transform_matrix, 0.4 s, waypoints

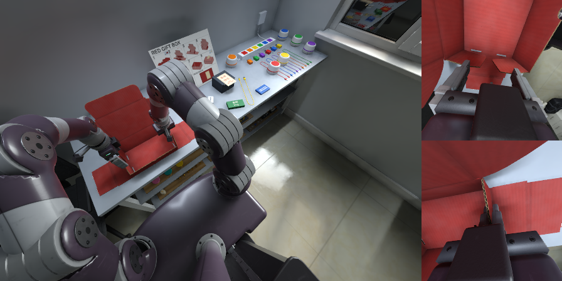R 488 -131 36, 24 -1 -97, -4 -100 0, 7. L 463 111 99, -3 0 -100, -100 3 3, 93. Base. Camera -7 -42 710, 39 -32 -86, -63 -78 0
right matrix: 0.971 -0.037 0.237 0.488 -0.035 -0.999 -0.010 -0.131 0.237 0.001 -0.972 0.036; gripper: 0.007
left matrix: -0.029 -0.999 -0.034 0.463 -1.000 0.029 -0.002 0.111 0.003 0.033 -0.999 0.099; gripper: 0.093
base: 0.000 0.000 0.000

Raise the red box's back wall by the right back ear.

right matrix: 0.974 -0.027 0.224 0.487 -0.025 -1.000 -0.012 -0.132 0.224 0.006 -0.974 0.034; gripper: 0.030
left matrix: -0.028 -0.999 -0.032 0.467 -1.000 0.028 0.002 0.111 -0.001 0.032 -0.999 0.081; gripper: 0.077
